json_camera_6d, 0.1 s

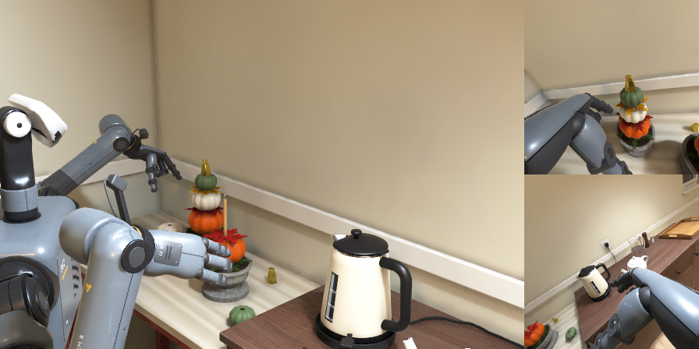R -119 132 1027, 0 26 97, 99 13 -4, 96, tips 17 -13 122, 29 106 123, 6 107 125, -18 107 121. L -284 22 1836, 36 92 12, -40 27 -88, 70, tips 17 13 122, 29 -104 124, 6 -44 75, -13 -40 66. Base. Camera 833, 1 -96 -29
{"right": {"position": [-0.119, 0.132, 1.027], "rotation": [0.134, -0.957, 0.257, 0.991, 0.129, -0.039], "gripper": 0.096, "thumb": [0.017, -0.013, 0.122], "index": [0.029, 0.106, 0.123], "middle": [0.006, 0.107, 0.125], "ring": [-0.018, 0.107, 0.121]}, "left": {"position": [-0.284, 0.022, 1.836], "rotation": [0.842, -0.271, -0.466, -0.399, 0.268, -0.877], "gripper": 0.070, "thumb": [0.017, 0.013, 0.122], "index": [0.029, -0.104, 0.124], "middle": [0.006, -0.044, 0.075], "ring": [-0.013, -0.040, 0.066]}, "base": [0.000, 0.000, 0.000]}

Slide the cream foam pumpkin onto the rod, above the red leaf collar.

{"right": {"position": [-0.119, 0.132, 1.027], "rotation": [0.135, -0.957, 0.258, 0.991, 0.129, -0.039], "gripper": 0.096, "thumb": [0.017, -0.013, 0.122], "index": [0.029, 0.106, 0.124], "middle": [0.006, 0.107, 0.125], "ring": [-0.018, 0.107, 0.121]}, "left": {"position": [-0.316, 0.024, 1.877], "rotation": [0.879, -0.312, -0.360, -0.276, 0.281, -0.919], "gripper": 0.070, "thumb": [0.017, 0.012, 0.122], "index": [0.029, -0.106, 0.123], "middle": [0.006, -0.044, 0.075], "ring": [-0.013, -0.040, 0.066]}, "base": [0.000, 0.000, 0.000]}
